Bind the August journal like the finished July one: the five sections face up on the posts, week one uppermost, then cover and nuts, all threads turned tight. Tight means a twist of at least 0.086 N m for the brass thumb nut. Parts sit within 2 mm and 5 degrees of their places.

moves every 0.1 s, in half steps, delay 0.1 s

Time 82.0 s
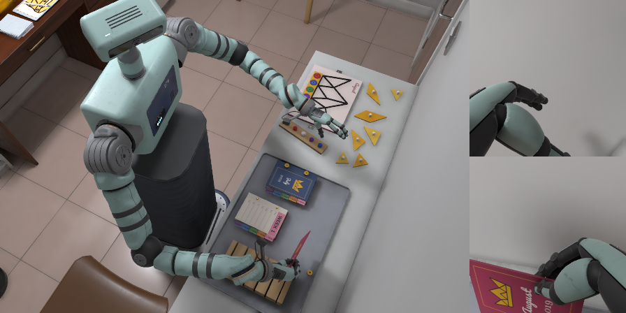C561 R540816334539571558581503441000t513535604i520544605m506544605e432795335 L580806440553575461439566545081t513510603i518411604m503410605e497792525

R512496573522516506500
R493504558525520507500
R471516543527522508500
R457526536528522509500
R454528534531522510500
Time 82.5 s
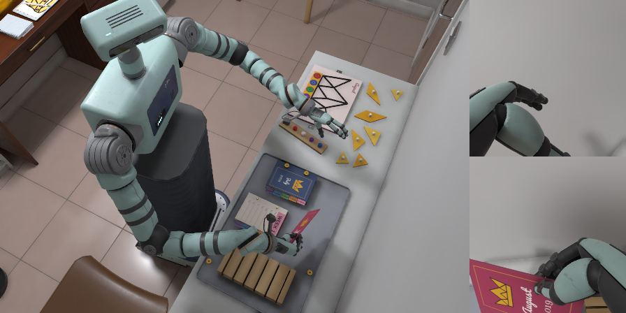C561 R542817353546560565569523431000t513535604i520544605m506544605e433801346 L580806440553575461439566545081t513510603i518411604m503410605e497792525

R453528532530520509500
R451530532530520509500
R451530532530522509500
R453528532528522509500
R455526533529522511500
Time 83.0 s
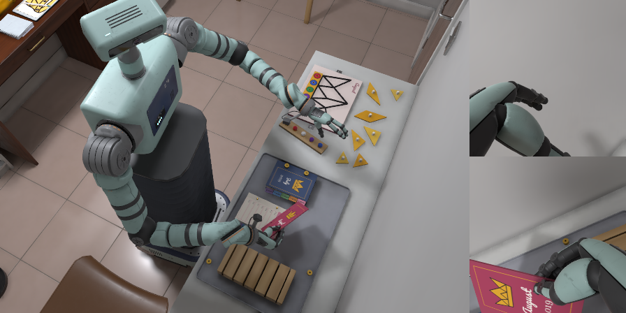C561 R529825362555545570550549429000t513535604i520544605m506544605e421810356 L580806440553575461439566545081t513510603i518411604m503410605e497792525

R456526530531522510500
R459524527530522509500e462512534
R463522525528522509500e464506518
R467518523530522509500e466502508
R468518523530522509500e467500506
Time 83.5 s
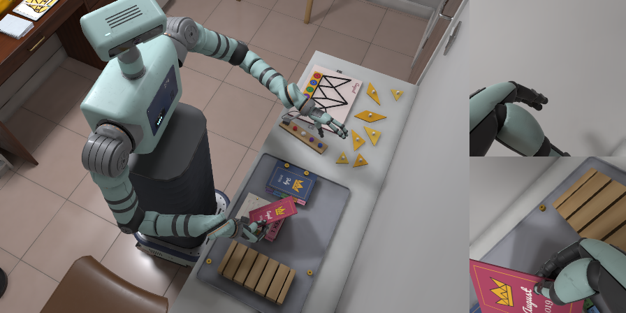C561 R519832369567532567529572437000t513535604i520544605m506544605e410814367 L580806440553575461439566545081t513510603i518411604m503410605e497792525

R469516520530520509500e473502514
R473514518530520509500e475500509
R475512518528522509500e477500508
R475512518528522509500e478500514
R477514517530522509500e479498507
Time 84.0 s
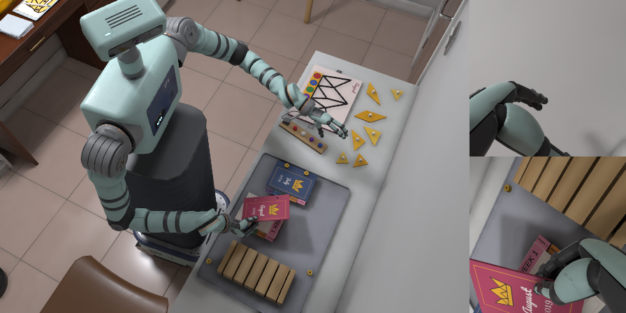C561 R512836374577521561513588453000t513535604i520544605m506544605e401814369 L580806440553575461439566545081t513510603i518411604m503410605e497792525

R477512517530522509500e479498511
R477514517529522511500i495482490e481500526
R482518514528522509500
R487524510528520509500
R492524506523518507500
